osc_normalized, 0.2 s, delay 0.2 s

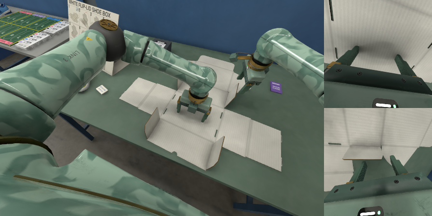R 680 -115 96, 20 0 -98, 94 28 19, 68. L 487 43 15, 0 0 -100, -1 -100 0, 104. Base. Head 25 55. Camera 153 31 504, 52 24 -82, 42 -91 0

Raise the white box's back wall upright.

[0.003, -0.001, -0.100, 0.000, 0.000, 0.000, -0.23, 0.000, 0.000, 0.000, 0.000, 0.000, 0.000, -0.90, 0.000, 0.000, 0.000, 0.000, 0.000]
